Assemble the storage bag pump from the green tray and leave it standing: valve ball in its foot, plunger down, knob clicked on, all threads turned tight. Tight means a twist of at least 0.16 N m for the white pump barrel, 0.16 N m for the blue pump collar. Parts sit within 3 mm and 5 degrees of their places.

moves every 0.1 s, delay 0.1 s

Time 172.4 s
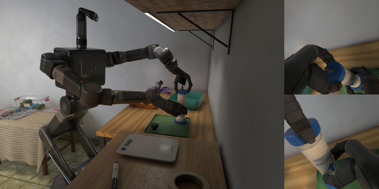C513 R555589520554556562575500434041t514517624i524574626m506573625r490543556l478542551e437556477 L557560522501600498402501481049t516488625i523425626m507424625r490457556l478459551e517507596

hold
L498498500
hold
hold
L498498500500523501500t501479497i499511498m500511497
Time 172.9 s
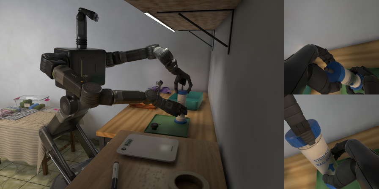C513 R555589520554556562575500434041t514517624i524574626m506573625r490543556l478542551e437556477 L557560522501600498402501481049t515488625i523425626m507424626r490457556l478459551e517507596

L498498499500546501500t500483498i499509498m500509498
R499499500 L498498500500561501500t500486498i499507498m500507498e504508552
L498498500499562500500t500488499i499506499m500506499
L498498500499557500500t500489499
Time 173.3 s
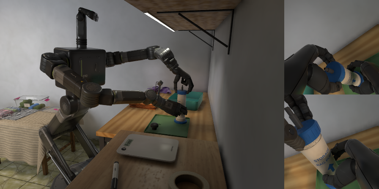C513 R555589520555556562575500434041t514517624i524574625m506573625r490543556l478542551e437555477 L557560522499600499407500537049t515488625i523424625m507424625r490457556l478459551e518509608

L498499499499552500500t500487499
L498498499499548500500t499485498m500507498
L498498499499547500500
L498498500500548500500t499487499
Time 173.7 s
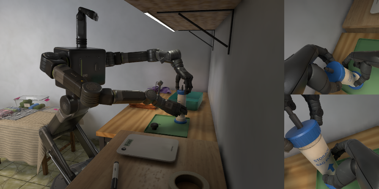C513 R555589520555556562575500434041t515517624i524574625m506573625r490543556l478542551e437555478 L556560522499600499450500587050t515488625i523424625m507423626r490457556l478459551e518514617

L499498500500550500500t500494500i500504500m500504500e503523475
L499498500500554501500t500501500i500501500m500501500e502526457
L498499500500549501500t500501500i500499500m500499500
L497499500500531500500t500502500i500498500m500498500
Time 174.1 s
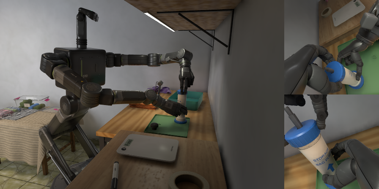C513 R555589520555556562575500434041t515517624i524574625m506573625r490543556l478542551e437556477 L556560522498600500515501599052t516489625i524423626m507423626r490457556l478459551e519522609

L498499501500505499500t499502500i500498500m500498500
L499499502501476500500t500503500i500498500m500497500
L499499502501456500500t500504500i500493500m500493500r500500503l500500502
L499499501500449500500t500501500i500493500m500493500r500501504l500501503
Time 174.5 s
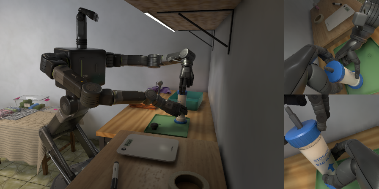C513 R555589520555556562575500434041t515517624i524574626m506573625r490543556l478542551e437556477 L556560522498600500513500599058t516492625i524420626m507419626r490457556l478459551e519524605

L498498500499450499500i500494499m500495499r500502507l501502506
L498498499499450500500i500498500m500499500
L497498498499450500500i500501500m500501500r500500503l500500503e500499503
Rt503531492m500486496 L498498499500449500500m500501500r500500502l500500502e501507489
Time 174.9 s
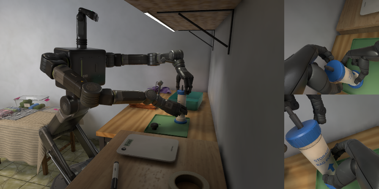C513 R555589520555556562575500434041t515517624i524574625m506573625r490543556l478542551e437555477 L556560522498600499449500586064t516493625i524413625m507414625r490459563l479461557e519521617

L498499499500444500500r500500502l500500502
L499498499500440500500t499499500i500502500m500502500r500501503l501501502
L498499499500436500500t499493500i500505500m500505500
L499498499501438500500t500490500
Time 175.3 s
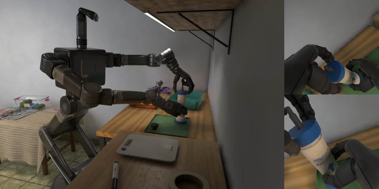C513 R555589520555556562575500434041t515517624i524574626m507573626r490543556l478542551e437556477 L556560522499600497405500530062t515492625i524416625m507415625r490460566l479461559e519523610

L498499500501457499500t500496500i500505500m500505500
L498499500501482499500t500502500i500505500m500505500
L499499501501516500500t501496499i500503499m500503499e502498512
L499500501501543501500t502481497i499507499m500507498r500500497l500499498
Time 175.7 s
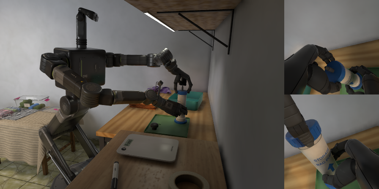C513 R555589520554556562575500434041t515517624i524574626m507573626r490543556l478542551e437555477 L556560522502600497401501484053t514489625i524421626m507421626r490460566l479461559e518522597

L499499501501559501500t503467493i499512498m499512497l500500497
L498499501500563500500t502467492i499514498m499514496r500500497e501506542
L498498500499560500500t502469493i499516498m500515497r500500497l501500498e499502534
L498498499499555500500t501473494i499515498m500514497r500500497l501499498
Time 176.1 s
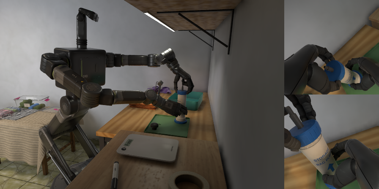C513 R555589520555556562575500434041t515517624i524574626m507573626r490543556l478542551e437556477 L556560522499600499416500554048t515484624i524421625m506422625r490460563l479461557e519523611

L499498499499552500500t501477495i499513498m500512497r500500497l501499498
L499499499499551500500t501480497i499511499m500510498r500500497l500500498
L499499499499551500500t500485498i499508499m500507498l500500498
L499499499500553500500t500494500i500503500m500503500r499500500l500500501
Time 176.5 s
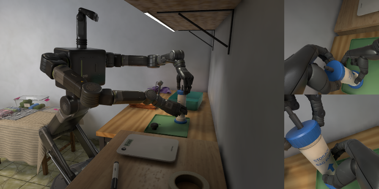C513 R555589520555556562575500434041t515517624i524574625m507573626r490543556l478542551e437556477 L556560522498600499469500595049t515485624i524421625m506422625r491460560l479460554e519525616

L499499499500554500500t500500499i500499500m500499500r500500502
L498498499499544500500t500501500
L497498500499524500500t500501500i500498500m500498500
L498498501500495499500t500501500i500498500m500498500e501497507
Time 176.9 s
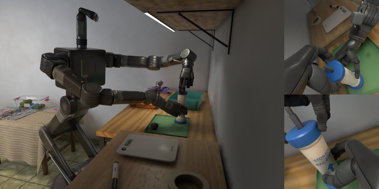C513 R555589520555556562575500434041t515517624i524574626m507573626r490543556l478542551e437556477 L556560522497600500530501595053t515488624i524420625m506420625r491460561l479460555e519527602

L499499501501469499500t500505500i500495500m500495500
L499499501500452500500m500495500r500500502l500500502
L498499500499448500500
L498498500499448500500t500501500
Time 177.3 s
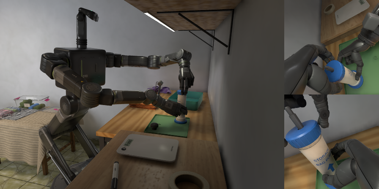C513 R555589520555556562575500434041t515517624i524574626m507573626r490543556l478542551e437556477 L556560522498600500490500600062t515492624i524415625m506416625r491460562l479460556e519526610

L498498499500449500500r500500502l500500502
L498499499500449500500t500499500e500503497
L498499499500447500500r500500502
L498499499500443500500l500501501
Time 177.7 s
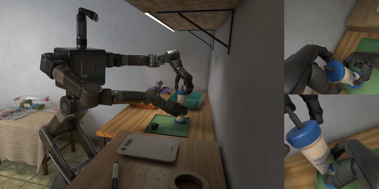C513 R555589520555556562575500434041t515517624i524574626m507573626r490543556l478542551e437556477 L556560522499600499431500572063t515492624i524415625m506415625r491460565l479460558e519524616

L499498499500439500500t500496500i500504500m500505500
L498498499500437500500t500495500i500505500
L498498500501444499500t500495500i500505500m500505500
L498498500501465499500t500496500i500505500m500505500
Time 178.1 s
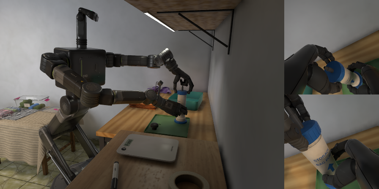C513 R555589520555556562575500434041t515517624i524574626m507573626r490543556l478542551e437555477 L556560522500600497400500502055t515488624i524419625m506419626r491460565l479461559e519524604

L498499500501494500500t500501500i500505500m500505500
L499500501501527501500t501490499m500505499
L499500501501550501500t502476496i499510499m500510497r499500498l501499498
L499500501500562500500t502466493i498514498m500513496r500500497e502506548
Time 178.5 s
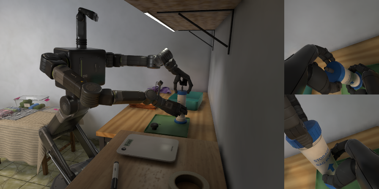C513 R555589520555556562575500434041t515517624i524574626m507573626r490543556l478542551e437555477 L556560522500600498400500504051t515487624i524422626m506422625r491460565l479461559e518525599

L498499501500563500500t501471494i498513498m500512497l501500497
L498499500500560500500t501473494i499514497m500514496r500500497l500500498e499501529
L499499499500556500500t500476495i499513498m500512497r500500497l500500498
L499499499499552500500t500479496i499511498m500511497l500500498
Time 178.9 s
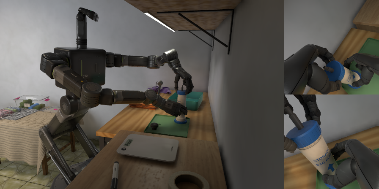C513 R555589520555556562575500434041t515517624i524574626m507573626r490543556l478542551e437555477 L556560522499600499433500574048t516485624i524422625m506422625r490460562l479461556e519526614

L499499500499552501500t500481497i498510499m500510498r500500497l501499498
L499499500499552501500t500489499i499505500m500505499r500500499l500500499
L499499500500553501500t500499500i500501500m500501500r500500501l500500501
L499499499499551500500t500501500i501500500m500499500
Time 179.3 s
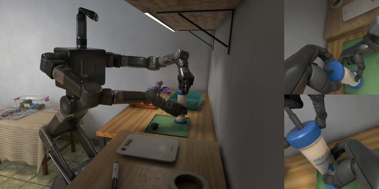C513 R555589520555556562575500434041t515517624i524574626m507573626r490543556l478542551e437555477 L556560522498600500494500600050t516486625i524421626m506422625r491460559l479460554e519528612

L498499499499534500500t500501500i500499500m500499500
L498499500499511499500t499501500i500498500m500498500
L498499501501481499500t499502500i500497500m500497500e502500521
L499499501501459499500t499505500i500495500m500494500r500500502l500500502
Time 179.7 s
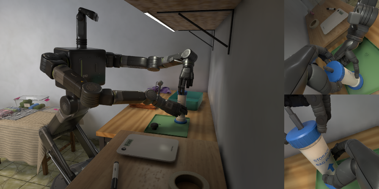C513 R555589520555556562575500434041t515517624i524574626m507573626r490543556l478542551e437555477 L556561522498600500529501596054t516488625i524420626m506420625r491460561l479460555e518528600

L498498501500449500500r500500503
Rt503530492i497483495 L498497500499448500500t500502500i499497500m500497500r499499503l500501502
L498498499499448500500r500500502l500500502
L498499498500447500500r500500502e499506502
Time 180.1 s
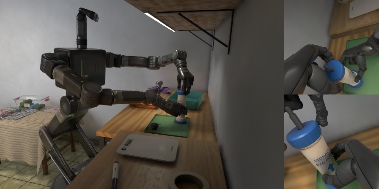C513 R555589520555556562575500434041t515517624i524574625m507573626r490543556l478542551e437556477 L556560522498600499465500594063t515492625i524415626m506415625r490460564l478461558e519528614

Rt503532491i498482495 L498499499500446500500l500500502
L498499499500442500500
L499498499500438499500t500498500i500502500m500503500
L498498499500436499500t500495500i500504500m500505500
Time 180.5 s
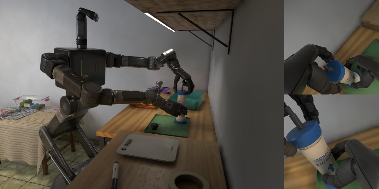C513 R555589520555556562575500434041t515517624i523573625m506573626r490543556l478542551e437555477 L556561522499600498412500547062t515492625i524415626m506415625r490460566l478461560e519528612

L498498499500439500500i500504500
L498498500501459500500t500496500i500505500m500505500
L498499500501481500500t500496500i500505500m500505500
L499499501501495500500t500501500i500505500
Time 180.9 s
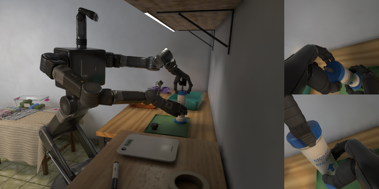C513 R555589520555556562575500434041t515517624i523574625m506573626r490543556l478542551e437556477 L556560522501600497401501483053t515488625i524420626m506420625r490460566l478461560e518528596

Lt501488499i500505500m500505499r500500499l501500499
Lt502475495i499510498m500510497r500500497l501500497
L498499500501513500500t503466492i499513497m500513496
L499499500501535500500t503471494i499512498r500500497
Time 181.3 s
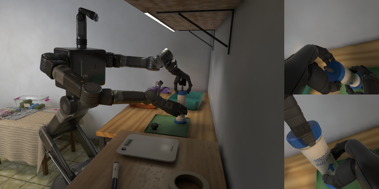C513 R555589520554556562575500434041t515517624i523574625m506573626r490543556l478542551e437555477 L556560522501600498402501482049t515486624i524422625m506422625r490460564l479461558e518528595

L499500501501554500500t502473495i499514498m500514497r500500497l501500497
L499500501500562500500t501477495i499513498m500513497e502504546
L499500500499562500500t500479497i499511499m500511498r500500497
L499500500499559500500t500482497i499509499m500509498r500500497l500500498e499500529
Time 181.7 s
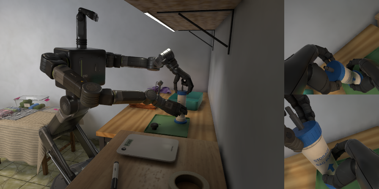C513 R555589520555556562575500434041t515517624i523574625m506573626r490543556l478542551e437555477 L556561522500600499412500548049t516485624i524422625m506422625r491460560l479461555e519529608

L499500499499554500500t500484497m500508498l500500498
L499500500500553500500t500485498i499508499r499499498
L499500500500553500500t500487499i499507500m500507499
L499500500499554500500t500494500i500503500m500503500r500499500
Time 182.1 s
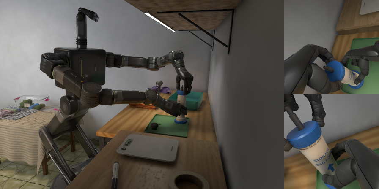C513 R555589520555556562575500434041t515517624i523573625m506573626r490543556l478542551e437556477 L556561522499600500465500594049t516486624i524422625m506422625r490460558l479461553e519529615

L499500500499555500500t500499500i500499500m500499500r501501501l500500501
L498500499499547501500t500501500m500499500
L498500499500528500500t499502500i500498500m500498500
L498499500501502500500t499502500i500498500m500498500
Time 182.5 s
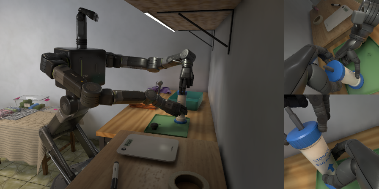C513 R555589520555556562575500434041t515517624i523573625m506573626r490543556l478542551e437556477 L556561522498600499528501596053t516488625i524420625m506421625r491461559l479461553e518530603

Rt502533491m499485495 L499498501501474499500t500504500i500496500m500496500e501502528
L499498502500454500500t500504500i500496500m500495500r499500502l500500502
L498499501499447500500r499499505l501501502
L497499499499446500500t499501500l501501503
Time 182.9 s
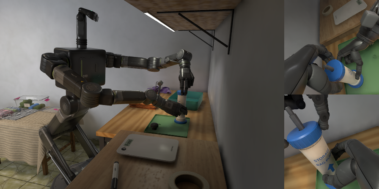C513 R555589520555556562575500434041t515517624i523573625m506573625r490543556l478542551e437556477 L557561522499600500502500600059t516491625i524416626m506417625r491461559l479461554e519530609

L497498498500446500500r500500503l500500502e499506509
L498498498500444500500r500500502l500500502e499511494
L498499499500441500500r500500502
L499498499500438500500l500500502
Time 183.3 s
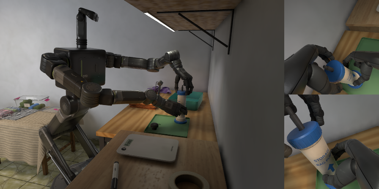C513 R555589520555556562575500434041t515517624i523573625m506573625r490543556l478542551e437556477 L556561522499600499430500571062t515492625i524415626m506415625r490461564l479461557e518532614

L499498499500437500500t500495500i500505500m500505500r500499502
L499498499500435500500t500490500
L498499500501448499500t500496500m500505500
L498498500501471499500t500501500i500505500m500505500
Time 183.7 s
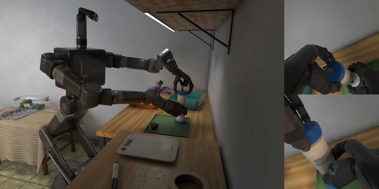C513 R555589520555556562575500434041t515517624i523574625m506573625r490543556l478542551e437555477 L556561522500600497400500497053t514487625i524419626m506419626r490460566l479461559e518532601

L499499501501502500500t501495499i499503499m500503499r500500499
L499499501501533501500t502480497i499509499m500508498r500500497l500499498e504499528
L499500501501553501500t503467493i498513498m500513496l501500497
L498499501501562500500t502468493i499515498r500500497l501499497
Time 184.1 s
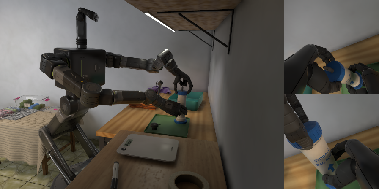C513 R555589520555556562575500434041t515517624i523574625m506573625r490543556l478542551e437555477 L556561522500600498400501508050t515486624i524421625m506422625r490459564l479461558e518532599

L498499501500562500500t501470493i499517497m500515496r500500497l501499498
L499499500499559500500t501474495i499515498m500513497l500500498e500500527
L499499499499557500500t500478496i499513499m500511498r499500497l500500498
L499499499499556500500t500481497i498511499m500510498l500500498
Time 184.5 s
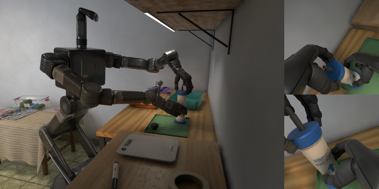C513 R555589520555556562575500434041t515517624i523573625m506573625r490543556l478542551e437556477 L556561522499600499429500570048t515485624i524422625m506422625r491459562l479460555e518533613

L499499499499554501500t500485498i499508499m500507499r500500498
L499499500500554501500t500494499i500504499m500503499r501500500
L499499500500555500500t501500500i501500500m500500499r501500501l500500501
L498499500499545500500t500501500i500499500m500499500
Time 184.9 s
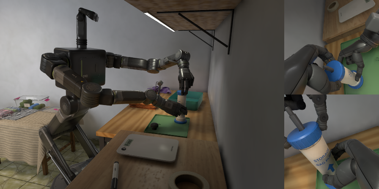C513 R555589520555556562575500434041t515517624i523573625m506573625r490543556l478542551e437556477 L556561522498600500492500600050t515486624i524421625m506422625r490460559l479460553e518533609

L498498499499525500500t500502500i500499500m500499500
Rt501533491i499482495 L498498500500495500500t499502500i500498500m500498500e500498506
L499498501501467499500t499504500i500496500m500496500r500500501
L499499502501450499500t500505500i499494500m500494500r499500502l501501502
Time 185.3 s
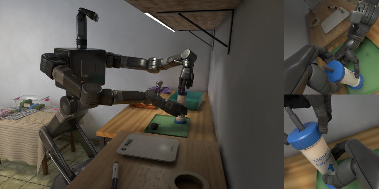C513 R555589520555556562575500434041t515517624i523573625m506572625r490543556l478542551e437556477 L556561522498600500529501596054t515488624i525419625m506420625r491460561l479460554e518531600

L498499500500445500500t500503500i499496500r499500503l501501503
L497499499499446500500m500498500r499499503e499504521
L498499498499445500500r500500502l500500502e498512504
L498499499500441500500r500500502l500500502
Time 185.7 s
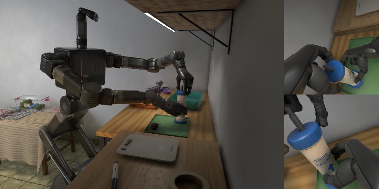C513 R555589520554556562575500434041t514517624i524573625m506573625r490543556l478542551e437555477 L556561522499600499455500589063t515492624i524414625m506414625r490459564l479461557e518532614

L498498499500439500500
L499498499500436499500t500498500i500502500m500502500r500500502
L499498499500436499500t500495500i500505500m500505500r500500501l500500501
L499498499501438500500
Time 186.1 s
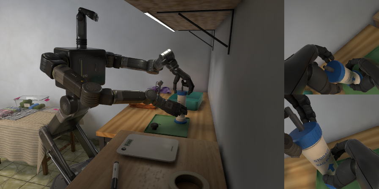C513 R555589520554556562575500434041t514517624i524573625m506573625r490543556l478542551e437555477 L556561522499600498408500540063t515492624i524415625m506415625r490460566l479461559e518535608

L498498500501457500500t500496500i500505500m500505500
L498499500501482500500t500501500i500505500m500505500
L499499501501516500500t500499500i500501500m500501500
L499500501501542500500t501487499i499505499m500504499r500500498l500500499
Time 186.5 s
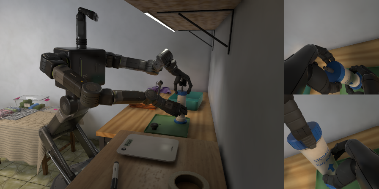C513 R555589520554556562575500434041t514517624i524573625m506573625r490543556l478542551e437555477 L556561522501600498401501484053t515489624i524421626m506421625r490460566l479461560e517534594

L498500501501558500500t502474495i499511498m500510497r500500497l501500497
L498500501500563500500t502466492i499515497m500515496e502504544
L499499500500562500500t501471494i499514498r500500497l501499497
L499499500499559500500i498516497m500516496r500500497l501500497e501497522
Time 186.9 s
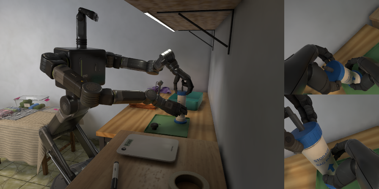C513 R555589520554556562575500434041t514517624i524573625m506573625r490543556l478542551e437555477 L556561522500600499411500545048t516485624i524422625m506422625r490460564l479461557e518536608

L499499499499556501500t500476495i498514498m500514497
L500499500499555501500t500479496i499511499m500511498r500500497l500500498
L500499500499556501500t500488498i499506499m500506499r500500499
L499499500500557500500t500498500i500501500m500501500r500500501l500500501
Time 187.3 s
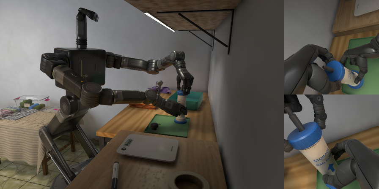C513 R555589520554556562575500434041t514517624i524573625m506572625r490543556l478542551e437555477 L556561522499600499474500596049t516486624i524422625m506422625r490460560l479461554e518535612

L498499499500553500500t500501500i500499500m500499500
L498498499499536500500t499501500i500499500m500499500
L498498500499512500500t499501500i500498500m500498500
L499498501500480500500t499502500i500498500m500498500
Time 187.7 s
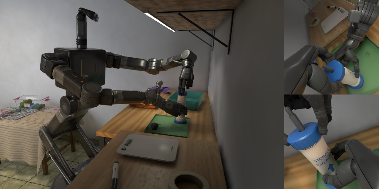C513 R555589520554556562575500434041t514517624i524573625m506572625r490543556l478542551e437555477 L556561522498600499531501595053t516488624i524420625m506420625r490460561l479461555e518533599

L498499501501458500500t499506500i500494500m500493500r500500502l500500501e501507537
L498499501500446500500t499505500m500495500l500500502
L497499499500445500500t500502500r500500503l500500503e499505527
L497499498499444500500i500499500e497516509
